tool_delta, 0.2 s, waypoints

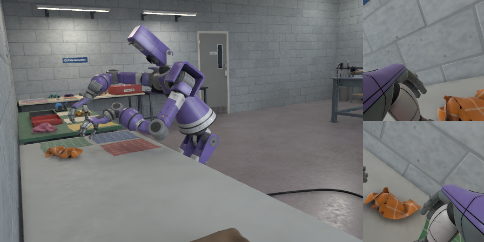R -613 285 1716, -4 99 -10, -81 -9 -58, 51, tips 15 14 125, 21 80 125, 4 80 125, -13 80 121. L -534 340 1564, -50 84 -21, 47 46 75, 52, tips 15 -14 124, 21 -80 125, 4 -80 125, -13 -81 122. Base. Camera 1257, -1 18 98, 100 5 0

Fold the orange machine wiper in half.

R500501500500500500499t500501500i500500500m500499500r500500500 L498513524515502483501t500500500i500500500m500501500r500501500 B500500500
